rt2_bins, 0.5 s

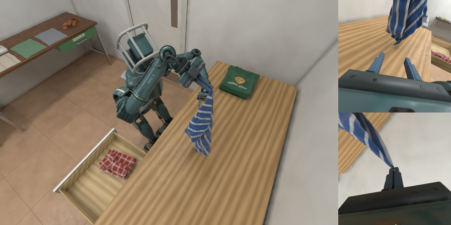R 527 -126 1450, 86 12 -50, 17 85 50, 2. L 453 131 965, 37 -87 -34, -92 -39 0, 55. Base. Camera 646 -567 1902, -34 46 -82, 83 55 -4

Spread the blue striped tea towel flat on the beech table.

0 128 128 128 128 128 128 255 128 128 128 128 128 128 128 128 128 128
